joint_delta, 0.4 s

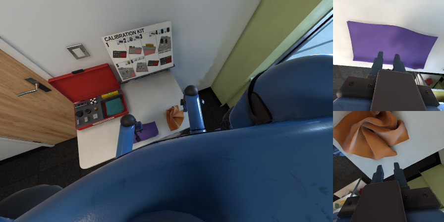R joints 14 -8 114 0 -106 -81, 372 -288 89, 0 0 -100, 92 -39 0, 28. L joints -25 -10 112 0 -102 21, 343 90 67, 0 0 -100, -8 -100 0, 28. Torso joints 762. Base. Head -22 66. Camera 85 -22 864, 38 -15 -91, -37 -93 0

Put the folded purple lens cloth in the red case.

R516507492501501427500 L493506490499504543500 B500500500
